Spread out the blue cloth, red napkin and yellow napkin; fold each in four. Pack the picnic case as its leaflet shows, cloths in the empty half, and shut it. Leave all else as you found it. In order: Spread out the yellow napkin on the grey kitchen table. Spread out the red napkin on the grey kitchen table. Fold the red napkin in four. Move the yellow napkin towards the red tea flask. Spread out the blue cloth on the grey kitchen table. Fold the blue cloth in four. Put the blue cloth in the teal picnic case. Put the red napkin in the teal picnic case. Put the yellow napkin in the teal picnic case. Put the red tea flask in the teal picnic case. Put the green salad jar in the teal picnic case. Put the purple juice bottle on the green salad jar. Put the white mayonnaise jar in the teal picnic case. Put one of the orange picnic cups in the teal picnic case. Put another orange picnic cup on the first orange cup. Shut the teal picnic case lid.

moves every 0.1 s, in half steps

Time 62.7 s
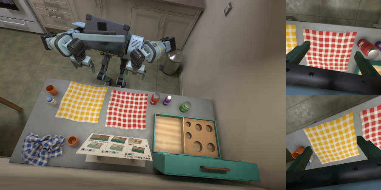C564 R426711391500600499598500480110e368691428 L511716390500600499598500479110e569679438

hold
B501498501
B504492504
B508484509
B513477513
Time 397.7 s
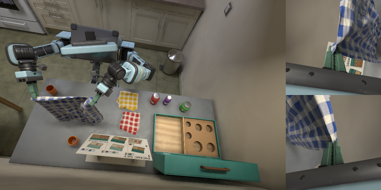C564 R387676320520556419496418443003e331698397 L454675315445550433504582557002e532697388

R500500490 L500500490 B495500500
R499498486 L500498488 B493500500
R499500482 L498500480 B491500500
R498500480 L498500478 B489500500
R498500478 L499500476 B487500500
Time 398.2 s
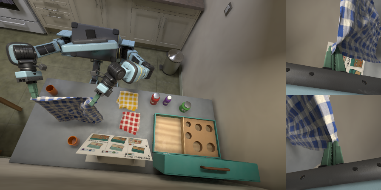C564 R387676320520556419496418443003e333698400 L454674315444550433504582557002e530697391

R499500472 L499500474 B486500500
R499500472 L499500472 B486500500
R498500470 L498498470 B485500499
R496500468 L498500468 B484500499
R498500468 L496500468 B484500500
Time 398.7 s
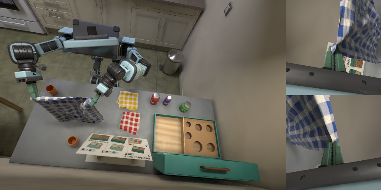C564 R387675320520556419496418443003e338698406 L454675315444550434504582558002e524697396

R498500468 L498498468 B484500500
R498500468 L500500465 B484500500
R498500470 L498500468 B484500500
R497500472 L499500472 B485500500
R497500472 L499500474 B486500500
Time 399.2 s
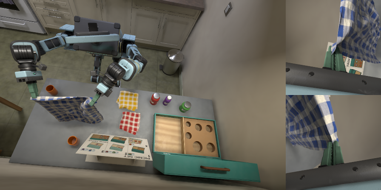C564 R387675320520555419496418443003e345697413 L454674315444550434504582557002e517696402

R497500474 L499500474 B488500500
R500500478 L499500476 B489500500
R498500480 L498500480 B490500500
R499500484 L499500486 B492500500
R498500490 L500498490 B494500500
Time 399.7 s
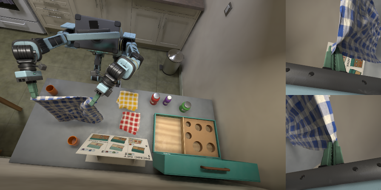C564 R387675320520555419496418443003e350695417 L454674315444550434504582557002e510695407

R499500492 L500500492 B496500500
L499500494
hold
hold
R500502498
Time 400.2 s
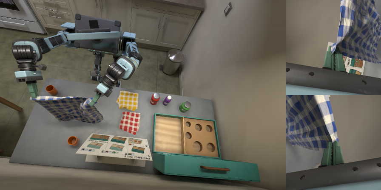C564 R387675320520555419496418443003e351695418 L454674315444550434504582557002e508694408

hold
hold
L500500500
hold
hold
hold
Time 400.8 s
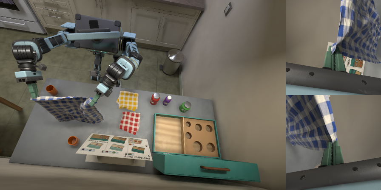C564 R387676320520555419496418443003e351695418 L454674315444550433504582557002e508694408

hold
hold
R500500498 L500502498
R499502494498500500500 L499502496498500500500
R498504490496500501500 L498504490496500499500
R495508487496500501500 L499508486494498499500
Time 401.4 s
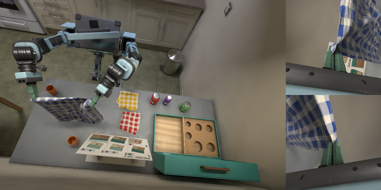C564 R387676318520554418496417444003e351696418 L454675313445548432504583556002e508695408

R494510481494500501500 L498512480494498499500
R493512475492500500500 L497512476492498500500
R492516471490500500500 L496514470490498500500
R490516469490500500500 L496516468490498500500
R492514469490500502500 L496516470490498500500
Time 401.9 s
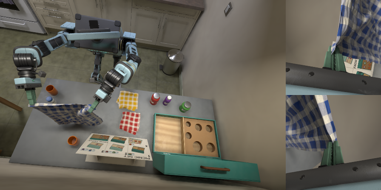C564 R384680311520547414496413451003e350700416 L453679306446543428504587549002e506698406

R493514473490500502500 L497512474490498500500
R496512478492500500500 L498510480492498500500
R495508483494500499500 L499508484494498499500
R496504489496500501500 L500506488
R497504494 L501504494498500500500
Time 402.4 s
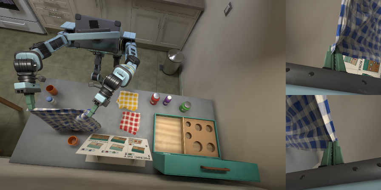C564 R383682306520543412497410456003e351702415 L452681301447539425503590544002e504700405

R498504498 L500504500498500500500
R498508502 L501506504
R501512508500502500500 L501512506500498500500
R500518512 L502518510502498500500
R499526514502502502500 L501526516504498497500
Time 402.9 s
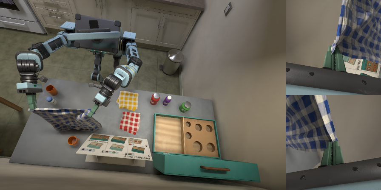C564 R383685308519543412497410456003e347705415 L453684303449539424503590544002e509702404

R499534518504504501500 L502532520
R503540524504504501500 L501540526504498497500
R504542530505504503500 L502544532506498499500
R503548536509504502500 L503548536507496497500
R502548540509502502500 L504550540507496497500
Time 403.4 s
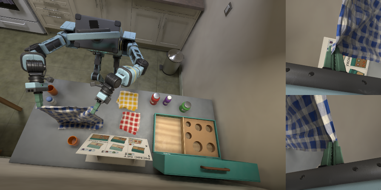C564 R384697316515548413497413451003e338711417 L453696311452544424504587549002e521707405

R502548540510502500500 L502550542509494494500
R502546542510504500500 L502546544509494494500
R504546544511504502500 L502546544509496496500
R504548544511502502500 L503546546509496496500
R504546544511502502500 L502548544509494494500
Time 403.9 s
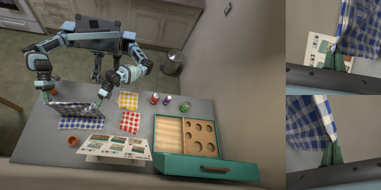C564 R385710328512555418496417444003e330716420 L454708323458552425504583555002e531710408

R502546544511504502500 L502548544511494494500
R504546544511504502500 L502546544511496496500
R504546542509504502500 L504546544509496496500
R504546544509502502500 L504548544509494494500e521498512
R502548544511502502500 L502546544509494494500e516500509
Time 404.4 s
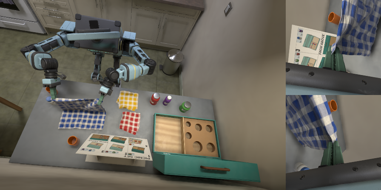C564 R386722340508562422496422437003e324720422 L455721334465560428505578562002e538712411

R502548544510502500500 L501544547509494496500e516506507
R502546544511504502500 L502546544509496496500e511508504
R504546544511504502500 L502546544511496494500e511508504
R504546544511504502500 L505548546511494494500e509504504
R502546544511502502500 L503546546509496496500
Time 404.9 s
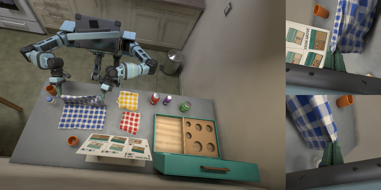C564 R386735351505569428495428431003e320723425 L456734346471567432505572569002e541713412

R505546546511502502500 L503546546509496496500
R505546546511502502500 L503546546511496494500
R505544546509502502500 L503544546511496494500
R503546546509502502500 L503546546509498494500
R503546546511502502500 L503546546509498494500
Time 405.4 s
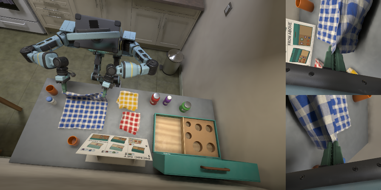C564 R387747364502575434495434425003e317728427 L457746359476574437506566575002e543716413

R503544546511502502500 L503546546509496494500
R503544546511502502500 L503544546509496494500
R505544546511502502500 L503544546509496496500e500502502
R504544544511502502500 L505544548511496496500
R505546546511502502500e496510503 L505544548511496494500
